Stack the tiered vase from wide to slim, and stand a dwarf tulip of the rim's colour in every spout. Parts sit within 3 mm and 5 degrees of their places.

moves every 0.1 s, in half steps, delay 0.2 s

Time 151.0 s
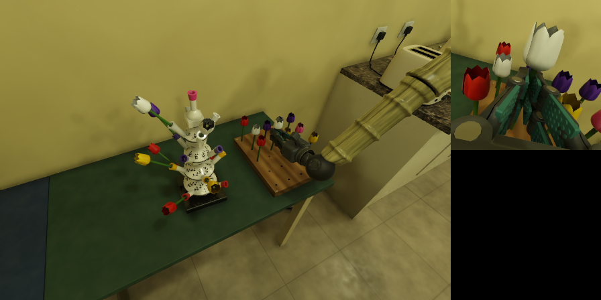C547 R551640410455522587589500546005e655532375

R469402511476490490500e529396468
R452406508473488492500
R440414504473486492500
R431422501472482495500
R423428497472480497500
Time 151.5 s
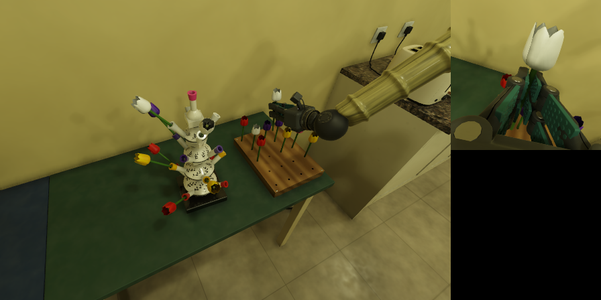C547 R543613413450542576584504554005e661505367

R418434493472478502500e460430466
R413440489472476505500e452440468
R409446487476474507500e453458474
R409450487478474510500e452474482
R411458486480472513500e457492493
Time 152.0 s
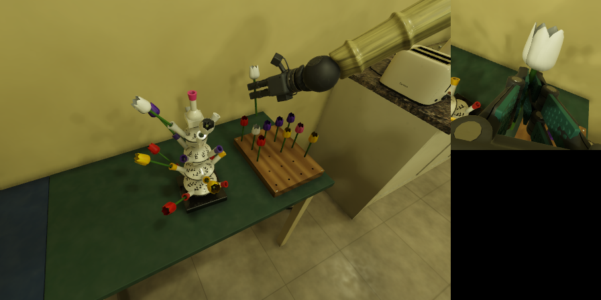C547 R521595411437559551572520567005e650488358

R409462484483470514500
R410466481486470515500
R409468480487470516500
R406470479491468518500
R406476479492470517500
